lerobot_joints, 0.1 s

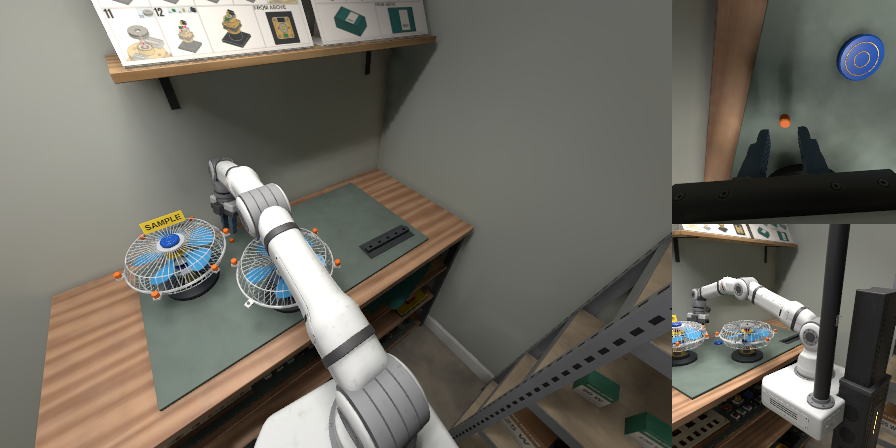R joints -7 66 41 11 77 -117, 777 134 73, -10 18 -98, -86 -51 -1, 30. Torso joints 519. Base. Camera -2 111 707, 66 -35 -67, -47 -88 0
{"j1.pos": -7.2, "j2.pos": 66.2, "j3.pos": 41.2, "j4.pos": 11.4, "j5.pos": 77.4, "j6.pos": -116.7, "grip.pos": 27, "t1.pos": 519.3, "forward.pos": 0.0, "left.pos": 0.0, "turn_left.pos": 0.0}

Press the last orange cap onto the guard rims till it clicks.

{"j1.pos": -7.3, "j2.pos": 66.4, "j3.pos": 41.3, "j4.pos": 11.2, "j5.pos": 77.2, "j6.pos": -116.8, "grip.pos": 27, "t1.pos": 519.2, "forward.pos": 0.1, "left.pos": 0.0, "turn_left.pos": 0.0}
